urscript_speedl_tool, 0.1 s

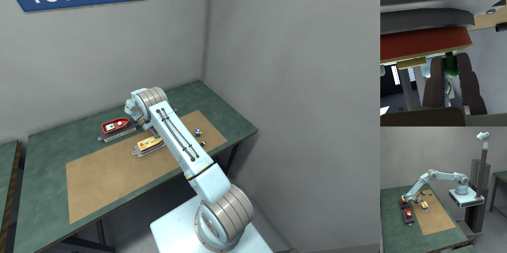R -180 655 529, 62 56 -55, 66 1 75, 14. Base. Camera 714, 0 74 67, 100 0 0

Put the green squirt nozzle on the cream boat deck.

speedl(in_tool([0.031, -0.007, 0.028, 0.00, 0.00, 0.00]), a=5)
rq_move(255)
set_base([0.000, 0.000, 0.00])
